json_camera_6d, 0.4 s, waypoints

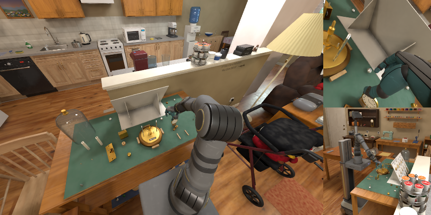R 54 68 753, -4 74 67, -67 -52 53, 24, tips 13 14 104, 13 64 106, 5 37 63. Base. Camera 709, 0 -73 -68
{"arm": {"position": [0.054, 0.068, 0.753], "rotation": [-0.745, 0.427, -0.512, -0.666, -0.524, 0.531], "gripper": 0.024, "thumb": [0.013, 0.014, 0.104], "index": [0.013, 0.064, 0.106], "middle": [0.005, 0.037, 0.063]}, "base": [0.000, 0.000, 0.000]}

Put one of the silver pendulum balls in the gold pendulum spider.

{"arm": {"position": [0.188, 0.046, 0.817], "rotation": [-0.813, 0.389, -0.434, -0.583, -0.560, 0.589], "gripper": 0.021, "thumb": [0.013, 0.016, 0.104], "index": [0.013, 0.061, 0.105], "middle": [0.005, 0.037, 0.062]}, "base": [0.000, 0.000, 0.000]}
